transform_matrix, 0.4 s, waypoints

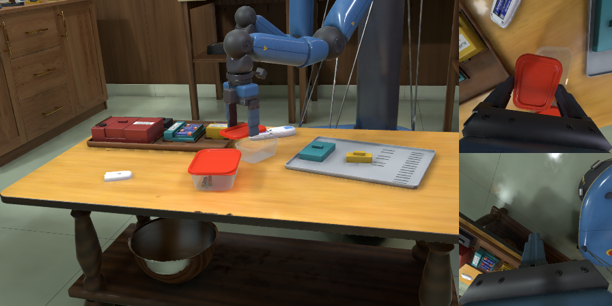R 409 -146 105, 21 4 -98, -98 0 -21, 0. L 637 267 85, 0 0 -100, -13 99 0, 83. Base. Camera 1266 1385 505, -43 -83 -36, -87 48 -6
right matrix: 0.004 -0.978 0.206 0.409 -0.999 0.004 0.039 -0.146 -0.039 -0.206 -0.978 0.105; gripper: 0.000
left matrix: -0.991 -0.132 0.002 0.637 -0.132 0.991 0.001 0.267 -0.002 0.001 -1.000 0.085; gripper: 0.083
base: 0.000 0.000 0.000

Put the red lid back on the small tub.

right matrix: 0.004 -0.978 0.207 0.409 -0.999 0.004 0.040 -0.146 -0.040 -0.207 -0.978 0.105
left matrix: -0.964 -0.266 0.001 0.623 -0.266 0.964 0.002 0.250 -0.002 0.002 -1.000 0.074; gripper: 0.073
